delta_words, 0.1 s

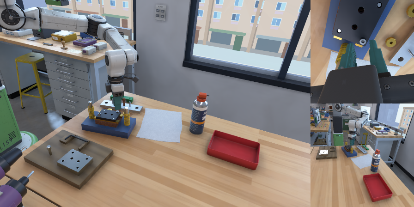R -156 549 888, 0 100 0, -34 0 94, 26. Base. Camera 667, 2 51 86, 100 -4 0

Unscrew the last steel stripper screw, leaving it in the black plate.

R down 2 cw 4 B500500500
